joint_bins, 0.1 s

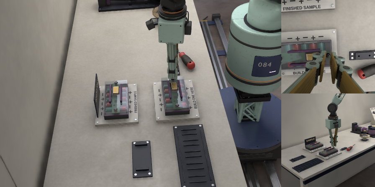R joints 51 23 126 0 32 -130, 389 -451 84, 0 0 -100, -98 20 1, 13. Torso joints 39. Camera 1418 -556 933, -74 -1 -68, 4 100 -6

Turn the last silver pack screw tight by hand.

128 128 128 128 128 97 19 128
